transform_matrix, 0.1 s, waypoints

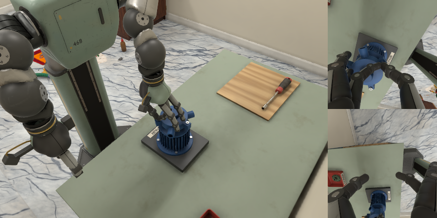R 459 -342 235, 1 0 -100, -100 0 -1, 59, tips 0 -39 137, 23 102 130, 0 37 139, -23 103 129. L 489 -47 181, 1 -1 -100, -95 -30 -1, 0, tips 0 4 143, 23 -78 145, 0 -8 145, -23 -78 145. Base. Camera 869 -401 761, -48 49 -73, 75 66 -5
right matrix: -0.001 -1.000 0.009 0.459 -1.000 0.001 -0.004 -0.342 0.004 -0.009 -1.000 0.235; gripper: 0.059; thumb: 0.000 -0.039 0.137; index: 0.023 0.102 0.130; middle: 0.000 0.037 0.139; ring: -0.023 0.103 0.129
left matrix: 0.300 -0.954 0.012 0.489 -0.954 -0.300 -0.007 -0.047 0.010 -0.010 -1.000 0.181; gripper: 0.000; thumb: 0.000 0.004 0.143; index: 0.023 -0.078 0.145; middle: 0.000 -0.008 0.145; ring: -0.023 -0.078 0.145
base: 0.000 0.000 0.000

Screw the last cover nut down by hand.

right matrix: -0.011 -1.000 0.005 0.460 -1.000 0.011 -0.003 -0.342 0.003 -0.005 -1.000 0.235; thumb: 0.000 -0.039 0.136; index: 0.023 0.103 0.129; middle: 0.000 0.038 0.138
left matrix: 0.202 -0.979 0.011 0.490 -0.979 -0.202 -0.006 -0.048 0.008 -0.009 -1.000 0.177; thumb: 0.000 -0.006 0.139; index: 0.023 -0.077 0.145; middle: 0.000 0.009 0.137
base: 0.001 0.000 0.000
